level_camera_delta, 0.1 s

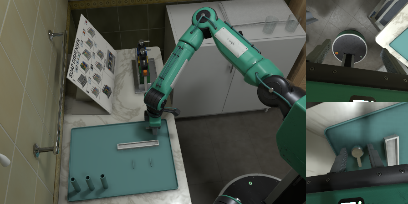R 7 1150 735, 0 100 0, 0 0 -100, 44. L 141 814 174, 0 100 0, -56 0 83, 110. Base. Camera 1175, 0 79 61, 100 0 0

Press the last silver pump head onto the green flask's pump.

R500502499 L500500500
